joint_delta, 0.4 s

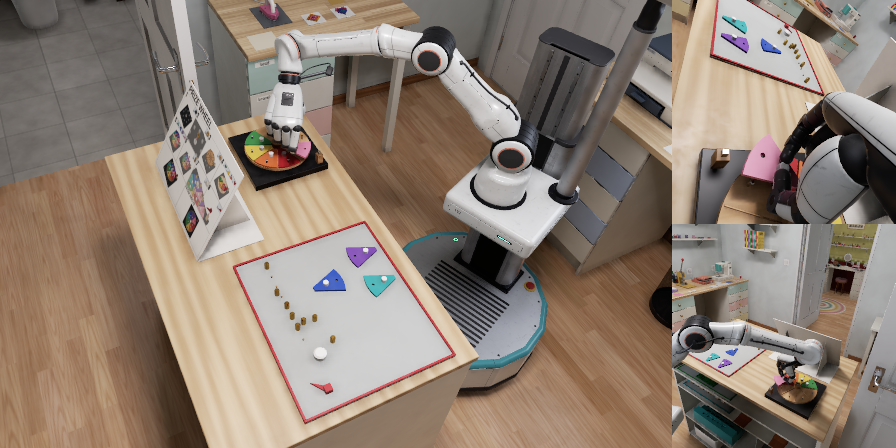R joints 69 44 65 6 102 -146, 402 -530 80, 3 3 -100, 81 59 4, 1, tips 24 49 154, 27 79 156, 9 64 89, -15 61 79, -31 60 72. Torso joints 464. Base. Camera 1360 394 1267, -52 -40 -75, -65 75 5

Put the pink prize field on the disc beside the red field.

R525512493512473520499t501509496i501491495m500500500r500500500l501500500 B500500500
